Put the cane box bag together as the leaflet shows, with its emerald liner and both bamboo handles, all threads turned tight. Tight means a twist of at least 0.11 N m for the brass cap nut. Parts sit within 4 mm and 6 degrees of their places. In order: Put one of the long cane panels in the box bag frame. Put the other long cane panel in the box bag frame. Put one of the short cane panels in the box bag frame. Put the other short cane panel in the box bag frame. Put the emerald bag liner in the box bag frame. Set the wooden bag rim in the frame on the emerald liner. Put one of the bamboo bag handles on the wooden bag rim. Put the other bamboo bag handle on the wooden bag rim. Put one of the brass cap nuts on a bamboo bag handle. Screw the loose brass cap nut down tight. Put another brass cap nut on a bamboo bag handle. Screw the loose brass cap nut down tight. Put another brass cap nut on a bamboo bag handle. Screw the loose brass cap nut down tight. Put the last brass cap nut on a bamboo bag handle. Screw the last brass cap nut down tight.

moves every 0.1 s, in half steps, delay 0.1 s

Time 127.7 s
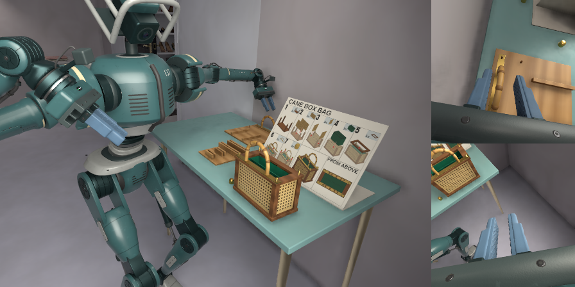C524 R457555371570571508512500401017e360563365 L575605603536573442415500448033e493558593

L502520497
L502532497499502497500
L499540497
L499542497
L500538500
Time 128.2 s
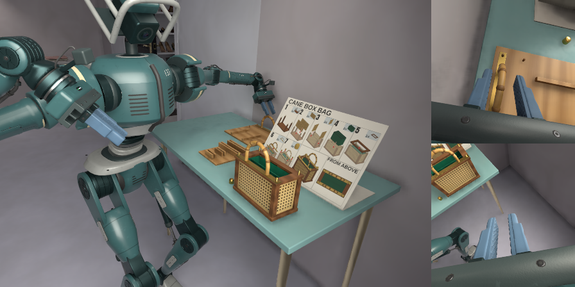C524 R457555371570571508512500401017e360563365 L575611602536572441414500448033e494561593

L500528500
L500518500
L500508500
hold
hold
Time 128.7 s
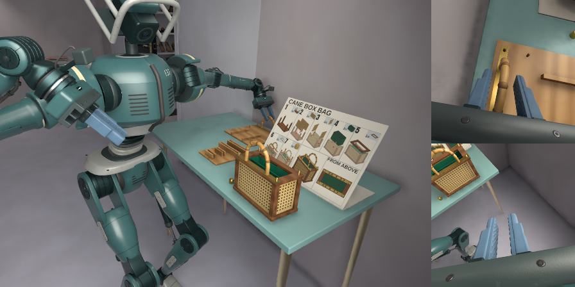C524 R457555371570571508512500401017e360563365 L576618602536572441414500448033e495563592

L499500502500500500468
hold
hold
hold
hold
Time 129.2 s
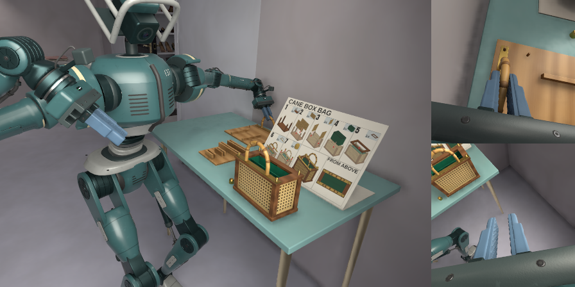C524 R457555371570571508512500401017e360563365 L575618602536572441414500448012e495563592

hold
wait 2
L500488500
L501472498
L499448490
L497426479e471478512
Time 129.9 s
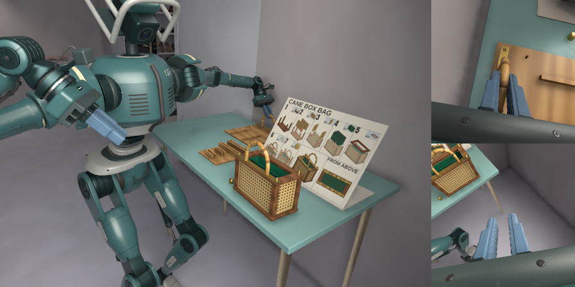C524 R457555372570571508512500401017e360563365 L576614602536573441414500448012e495562592

L495414463e461476512
L495410453e463472512
L494408448e466474508
L494408443e472478506
L494408443
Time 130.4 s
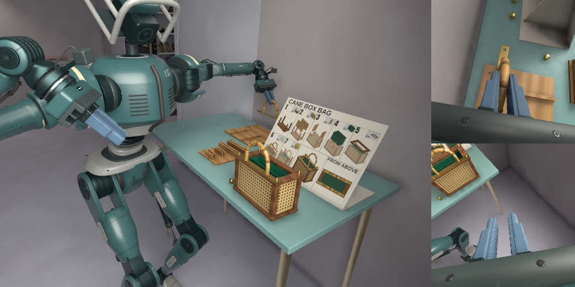C524 R457555371570571508512500401017e360562365 L574590591536573442414501448012e485555595

L493408445
L493408445
L493408445
L494410443
L494412443e511482498
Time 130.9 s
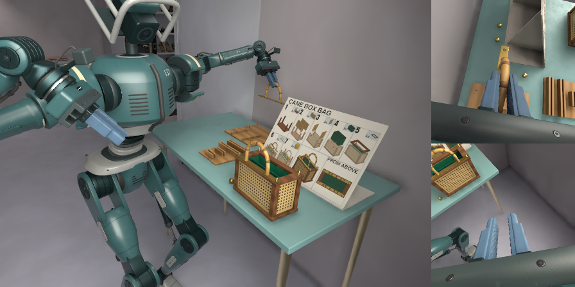C524 R457555371570571508512500401017e360563365 L572566575536573442414500448012e481548596

L493420438
L493432431
L491452420
L489470411
L489484404
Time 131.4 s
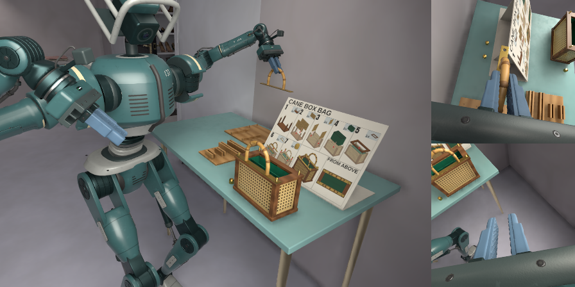C524 R457555371570571508512500401017e360562365 L570548556536573442414501448012e484543595

L486494397
L486498395e519496496
L486498395e528496494
L488500396e533496493
L488500396
